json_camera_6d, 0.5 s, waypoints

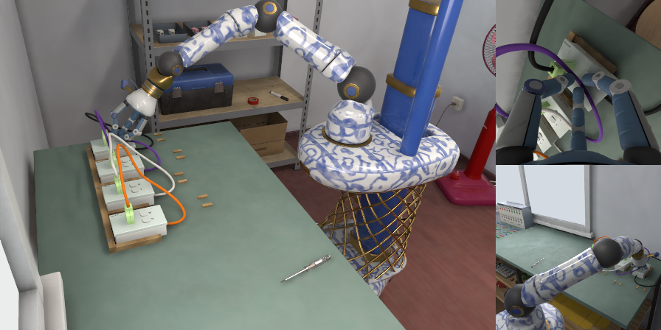R -374 -93 1256, -62 76 17, 66 40 64, 14, tips 0 -15 147, 13 8 146, -13 8 147. Base. Camera 686, 5 -84 -54
{"arm": {"position": [-0.374, -0.093, 1.256], "rotation": [-0.418, -0.509, 0.752, 0.661, 0.397, 0.637], "gripper": 0.014, "thumb": [0.000, -0.015, 0.147], "index": [0.013, 0.008, 0.146], "middle": [-0.013, 0.008, 0.147]}, "base": [0.000, 0.000, 0.000]}

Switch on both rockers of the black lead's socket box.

{"arm": {"position": [-0.372, -0.097, 1.256], "rotation": [-0.417, -0.510, 0.752, 0.661, 0.398, 0.636], "gripper": 0.014, "thumb": [0.000, -0.015, 0.147], "index": [0.013, 0.008, 0.146], "middle": [-0.013, 0.008, 0.146]}, "base": [0.000, 0.000, 0.000]}
